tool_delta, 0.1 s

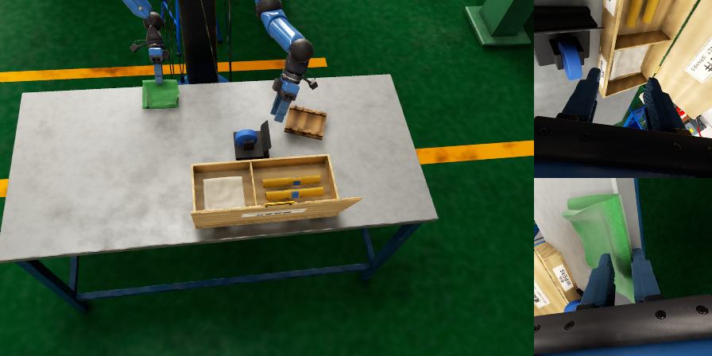R -322 1435 1212, 11 65 -75, -9 76 64, 24. L 128 1233 918, -28 78 -56, 14 -55 -82, 53. Base. Camera 2312, 7 88 48, 100 -8 0

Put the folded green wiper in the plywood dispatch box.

R500501500 L500500500 B500500500
